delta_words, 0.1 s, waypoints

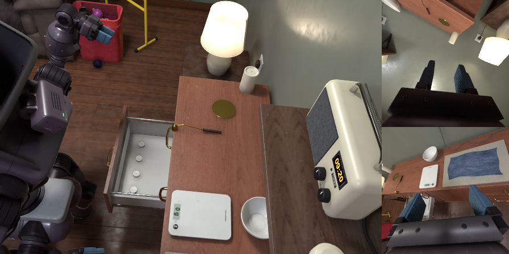R -143 840 174, 83 52 21, 11 22 -97, 94. L -250 882 1079, 91 39 -17, 6 28 96, 44. Camera 1945, 8 80 59, 100 -9 0

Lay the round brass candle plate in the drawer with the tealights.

R right 0 L right 103 down 43 near 12 tipaway 17 cw 14 tipleft 1 close 8
